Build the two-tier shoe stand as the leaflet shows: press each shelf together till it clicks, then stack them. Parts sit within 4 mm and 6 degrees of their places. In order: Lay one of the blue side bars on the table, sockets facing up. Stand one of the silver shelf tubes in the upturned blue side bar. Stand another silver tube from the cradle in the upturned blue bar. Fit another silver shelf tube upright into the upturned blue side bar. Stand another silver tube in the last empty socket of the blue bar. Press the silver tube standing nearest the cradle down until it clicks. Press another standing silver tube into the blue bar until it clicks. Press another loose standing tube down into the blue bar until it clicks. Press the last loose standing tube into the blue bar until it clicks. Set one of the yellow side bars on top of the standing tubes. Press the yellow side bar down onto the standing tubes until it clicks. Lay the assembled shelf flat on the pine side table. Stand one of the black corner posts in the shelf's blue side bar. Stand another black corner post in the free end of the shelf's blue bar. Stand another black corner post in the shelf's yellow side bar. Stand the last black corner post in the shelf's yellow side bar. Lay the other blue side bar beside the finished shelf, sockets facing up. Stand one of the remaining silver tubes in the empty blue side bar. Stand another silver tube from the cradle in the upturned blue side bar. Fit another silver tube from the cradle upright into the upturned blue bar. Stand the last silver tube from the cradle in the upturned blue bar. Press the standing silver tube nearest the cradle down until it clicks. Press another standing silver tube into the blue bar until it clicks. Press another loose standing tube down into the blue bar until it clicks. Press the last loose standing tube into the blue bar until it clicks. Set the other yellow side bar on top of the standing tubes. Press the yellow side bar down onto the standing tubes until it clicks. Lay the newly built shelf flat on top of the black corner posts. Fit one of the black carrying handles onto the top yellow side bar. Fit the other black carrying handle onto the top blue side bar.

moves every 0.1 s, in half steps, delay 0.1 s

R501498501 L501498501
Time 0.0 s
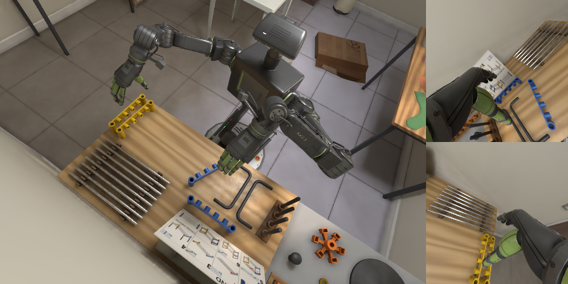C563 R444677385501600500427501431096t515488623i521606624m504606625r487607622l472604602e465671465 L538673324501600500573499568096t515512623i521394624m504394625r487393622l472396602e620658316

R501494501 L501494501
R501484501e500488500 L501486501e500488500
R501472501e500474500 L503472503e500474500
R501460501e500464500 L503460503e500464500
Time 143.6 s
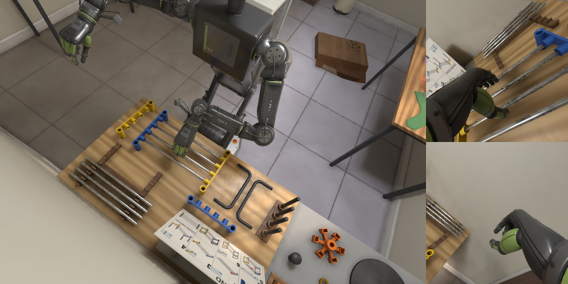C563 R396661406478591465465459416007t515531625i516563625m506543574r490540566l478539559e417656514 L492738363503600498556500583073t515497625i521410626m504409626r487409622l472407608e578703365

Lt500513499i502487499m502488500r502544470l506546491
Lt500511498m502488499r503540451l507551465
Li501496499r503521461l504528450
Ll500506467
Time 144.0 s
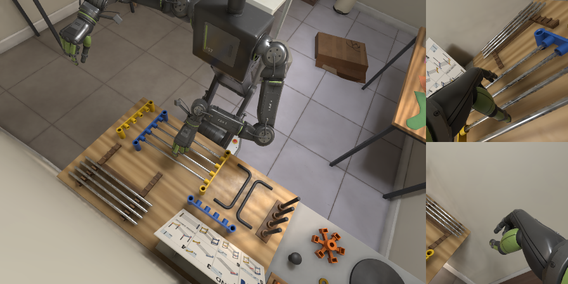C563 R396661406478591465465459416007t515531625i516563625m506543574r490540566l478539559e417656514 L492738363503600498556500583096t515510624i523395625m506397626r489456589l478456596e578703365

Lm500498500l499496487
Lr500500498l500499497
Lr500499496l501500497
Lt500498501i500501500m500502500
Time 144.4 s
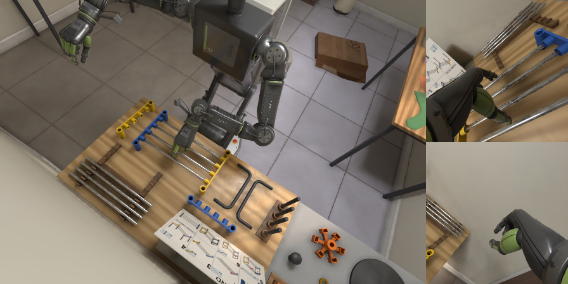C563 R396661406478591465465459416007t515531625i516563625m506543574r490540566l478539559e417656514 L492738363503600498556500583096t515512623i524395624m506393625r490460569l479461561e578703365

L509496489500498500500t500483502i500512501m500512500l500500499
L521490470i500514501m500512500r500500499e519484485
L533484447500496500500t500488500i500512500m500512500e536476477
L543478429501494501500t500492499i500511500m500512500e547472477
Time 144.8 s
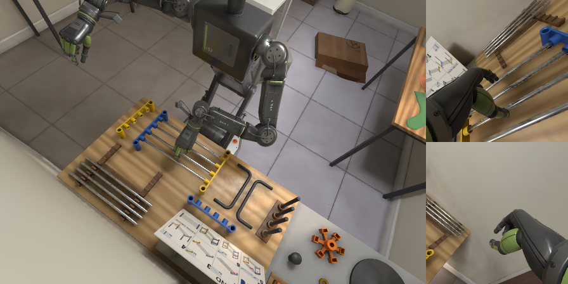C563 R396661406478591465465459416007t515531625i516563625m506543574r490540566l478539559e417656514 L495736358503600498555500583075t515497625i523408626m506405625r490460566l479461560e580702364

L551476420501494501500t500488500i500511500m500512500e554468479
L555474415499494501500t500486500i500512500m500512500e556466481
L558474418499492501500t500489500i500512500m500512500e557466485
L559474420500492500500t500491500i500512500m500512500e554464488
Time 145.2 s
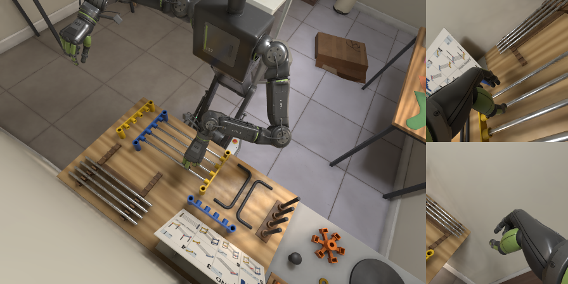C563 R396661406478591465465459416007t515531625i516563625m506543574r490540566l478539559e417656514 L506732341502600498551500586047t515483625i523422626m506420625r490460566l479461560e592695359

L563474421500492500500t500498500i500506500m500505500
L565474423500490500500t500497500i500504500m500505500
L566474424500490500500t500500499m500501500
L567474426499490501500t501489498i500507499m500506499r500500498l500500499
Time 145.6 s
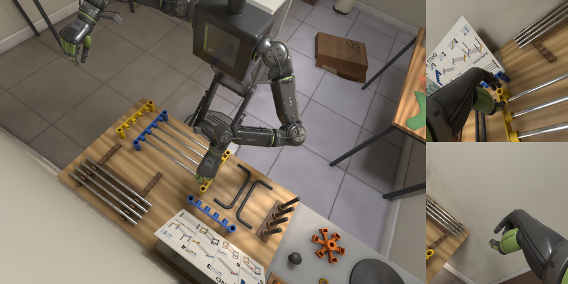C563 R396661406478591465465459416007t515531625i516563625m506543574r490540566l478539559e417655514 L519726324502600499545500589032t515478625i523431626m506430625r490460566l479461560e603688357

L569474427499490501500t500499500i500501500m501500500r499500500l501500500
L570474429500490500500t500490498i500504498m500505498r500500499l500500499
L570474429501490501500t499502501i500497500m500499500r500500501l500500501
L572474430501490501500m500499501e531468501
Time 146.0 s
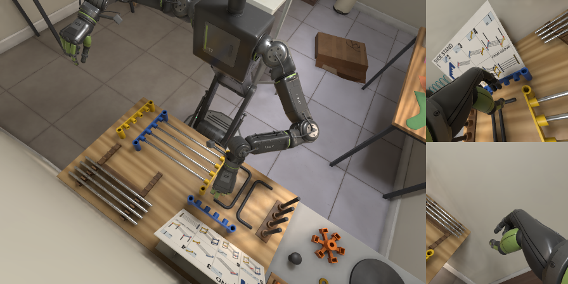C563 R396661406478591465465459416007t515531625i516563625m506543574r490540566l478539559e417655514 L533721307502600499538500592020t516470623i523436624m506434624r490460565l479461559e613681357

L572474430500488500500e528468501
L572474430499488501500t500502500e523472501
L574474433499488501500
L576474434500488500500
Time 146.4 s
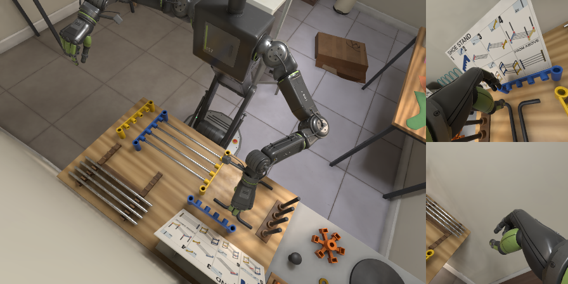C563 R396661406477591465465459416007t515531625i516563625m506543574r490540566l478539559e417656514 L549716292501600500530500595027t515474624i523432625m506431625r490460566l478461560e619674358

L574472436500488500500
L576474437500488500500
L578474440500488500500
L580472442499488501500
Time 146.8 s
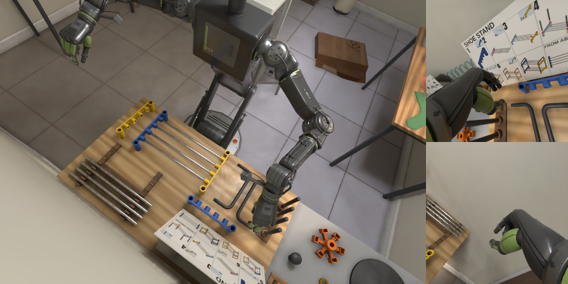C563 R396660406477591465465459416007t515531625i516563625m506543574r490540566l478539559e417656514 L565710278501600501521499598028t515474624i523432625m506431625r490460566l478461560e621670358

L582476450499486501500
L583478463499484499500
L573482484499486499500
L557486502500490500500
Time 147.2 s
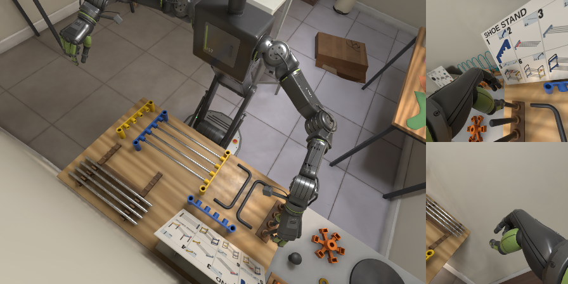C563 R396660406477591465465459416007t515531625i516563625m506543574r490540566l478539559e417656514 L583706268500600500511500599028t515474624i523432625m506431625r490460566l478461560e623667357

L536492510500494500500
hold
hold
hold
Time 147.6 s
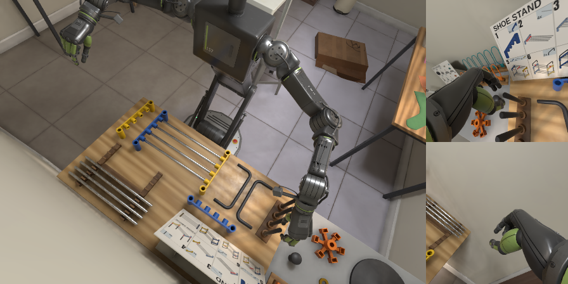C563 R397660406477591465465459416007t515531625i516563625m506543574r490540566l478539559e417656514 L589704269500600500507500600028t515474624i523432625m506431625r490460566l478461560e627665360

hold
hold
hold
L500496506
hold
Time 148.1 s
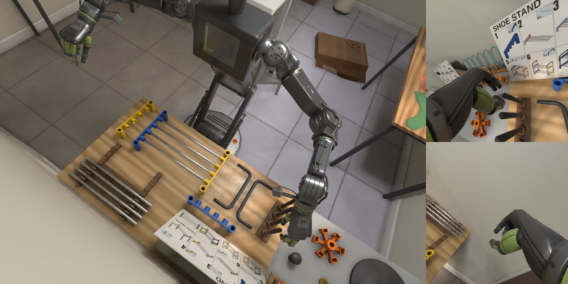C563 R396660406477591465465459416007t515531625i516563625m506543574r490540566l478539559e417656514 L589704268500600500507500600028t515474624i523432625m506431625r490460566l478461560e627665359

hold
L501500501
L499510501500498500500
L499522501
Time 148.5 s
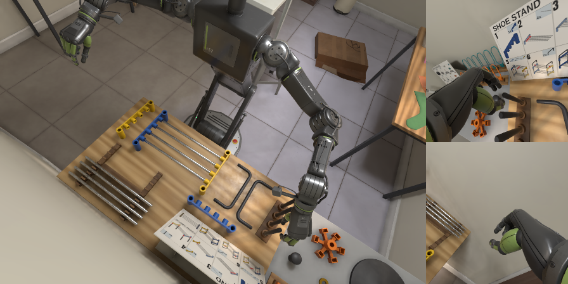C563 R396660406477591465465459416007t515531625i516563625m506543574r490540566l478539559e417656514 L589705269500600500507500600028t515474624i523432625m506431625r490460566l478461560e627665360

L499528501
L500528503
L500526503
L500522503
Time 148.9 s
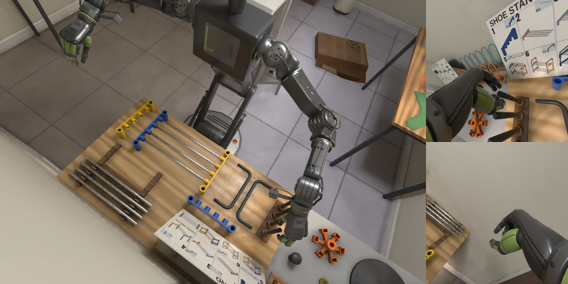C563 R396660406477591465465459416007t515531625i516563625m506543574r490540566l478539559e417656514 L589711269500600500506500600028t515474624i523432625m506431625r490460566l478461560e626667360

L500512503
hold
L501498501
hold
Lt500494500i500505500m500505500
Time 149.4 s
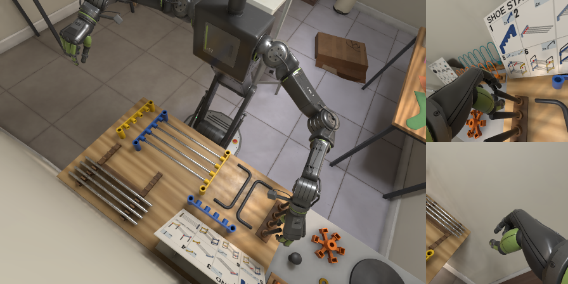C563 R396660406477591465465459416007t515531625i516563625m506543574r490540566l478539559e417656514 L589714269500600500506500600028t515474624i523432625m506431625r490460566l478461560e626668360

Lt500490500i500509500
Lt500496500i500504500m500506500
Lt500497500i500505500m500506500
Lt501500500i500501500m500501500
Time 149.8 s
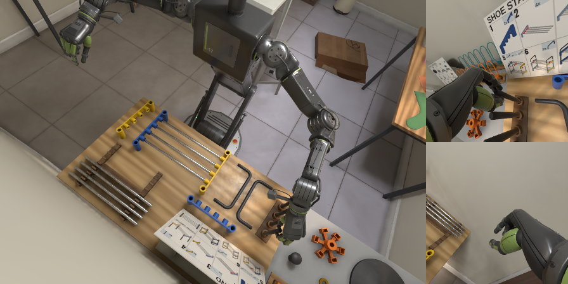C563 R396660406477591465465459416007t515531625i516563625m506543574r490540566l478539559e417656514 L589714269500600500506500600015t515468624i524439625m506437626r490460566l478461560e626668360

Lt501493498i500504499m500502498r500500499l501500499
Lt501486496i499506498m500505497r500500497l501500497
Lt501489497m500504498
Li499507498r500500497l501500497
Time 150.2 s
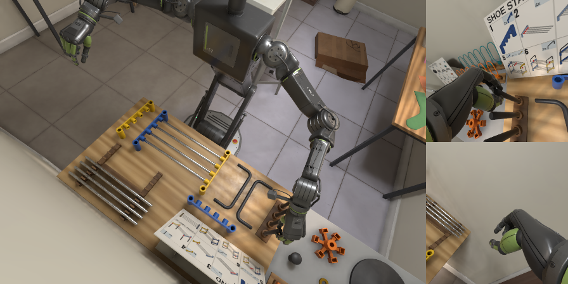C563 R396660406477591465465459416007t515531625i516563625m506543574r490540566l478539559e417656514 L589714269500600500506500600008t514464623i524440625m506442624r490460564l479461558e626668360

Lt502491497i499508497m500502499r500500497l501500497
Lr500500497
Li498508498r500500497l500500498
Lr500500497l500500498
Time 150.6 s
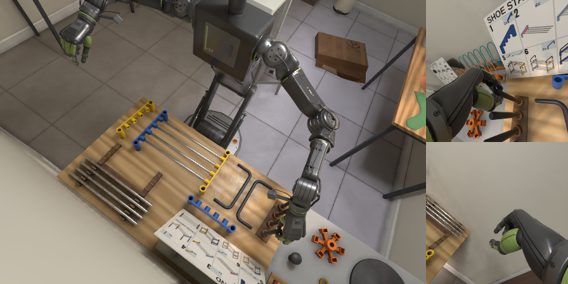C563 R397660406477591465465459416007t515531625i516563625m506543574r490540566l478539559e417656514 L589714269500600500506500600008t514464623i525440625m506442623r490460561l479461555e626668360

L500494503
L500480503t503491498r500499498l500499498
L501462501e500484494
L501454501
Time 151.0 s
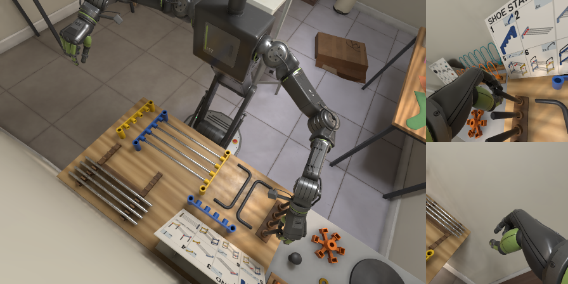C563 R397660406477591465465459416007t515531625i516563625m506543574r490540566l478539559e417656514 L589711269500600500506500600008t514464624i524440626m506442623r490460558l479460552e626668360

L494454505t503491497m500502500r499499499l500499499
L471462519500504500500
L448468535500508500500t503493498m500501500r500499499l500499499
L428472549500512500500i498507497r500499499
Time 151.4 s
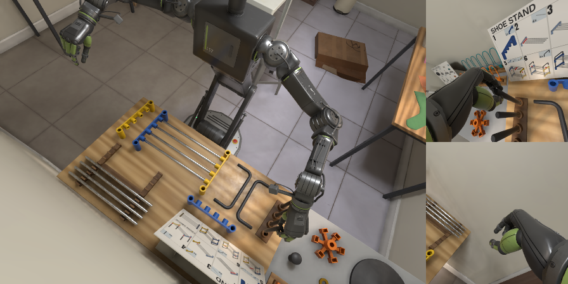C563 R397660406477591465465459416007t515531625i516563625m506543574r490540566l478539559e417656514 L584703271500600500508500600008t514464624i524440626m506443624r490459557l478459551e627665360

L419472554500514500500l500499500
L413472557500514500500t503492497r500499499
L413472557501514501500t503489496i499509497m499502499
L415476558501514501500t503487496i499511497m499503499
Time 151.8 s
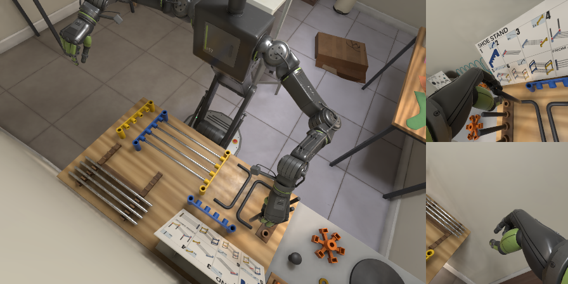C563 R396660406477591465465459416007t515531625i516563625m506543574r490540566l478539559e417656514 L567698283501600500518500598008t515464624i523440625m506443624r490457556l478458551e626665359

L416478557500514500500t503486495i498511496
L413482557501516499500i497512496m500503499e465506481
L413486557501518499500
L413490557501520501500t503487496
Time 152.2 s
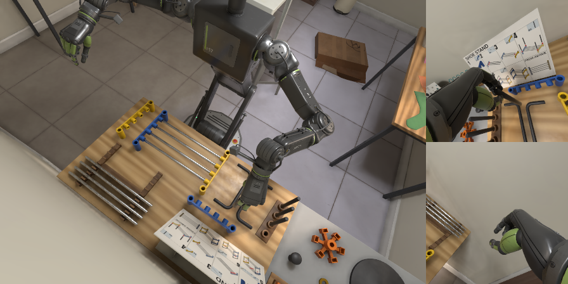C563 R396660406477591465465459416007t515531625i516563625m506543574r490540566l478539559e417656514 L548694295501600500529499596006t515463623i524440626m506444623r490457556l478458551e619667355

L415494558501520501500t502492498i499510497m501500500
L415496558500520500500
L412498558500520500500t502492498
L412498558501522501500t502493498i498507498m500499500
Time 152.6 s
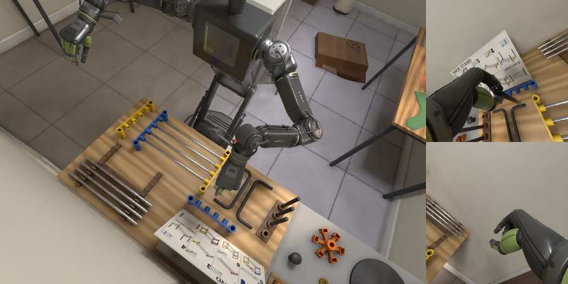C563 R396661406477591465465459416007t515531625i516563625m506543574r490540566l478539559e417655514 L529693307501600500544499590007t515464624i525441626m506444624r490457556l478458551e609670351

L413498557501522501500t502494499i498506498m500499501
L415498558499520501500t502495499m500499501r500500501
L415498558499520501500t502496499i499506498l501501501e434506488
L415498558500522500500t502497499i499505498m500499500r500501502l501501502
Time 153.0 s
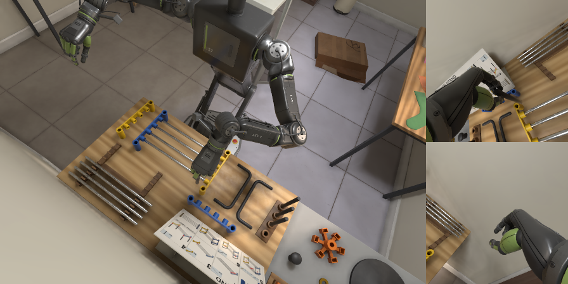C563 R396661406477591465465459416007t515531625i516563625m506543574r490540566l478539559e417655514 L509693319501600500557500582008t515465624i524440626m506443624r490457556l478458551e595673348

L415498555500522500500r500501502l501501502
L415498555500520500500i499504499m500499500r500501502l500501502
L416498557501520501500r500500502
L415496558500520503500t502493498i499506498m500501499r500500501
